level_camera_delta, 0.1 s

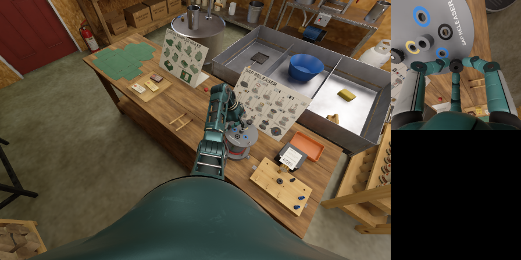R 170 695 470, 0 100 -1, -100 0 7, 30, tips 0 -23 152, 20 12 152, -20 12 152. Base. Head 1 57. Camera 900, 0 84 54, 100 0 0

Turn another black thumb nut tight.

R500500499500445500501t500500500i501500499m499501500 B500500500
